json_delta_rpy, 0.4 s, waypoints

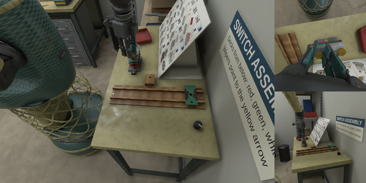R 533 -23 106, 0 -1 -100, 47 88 -1, 22. Camera 643 -550 521, -11 59 -80, 99 7 -8

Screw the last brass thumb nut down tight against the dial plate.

{"arm": {"position": {"x": 0.1, "y": -2.1, "z": 0.9}, "rotation": {"roll": 0.0, "pitch": 0.0, "yaw": 10.7}, "grip": 0.33}}
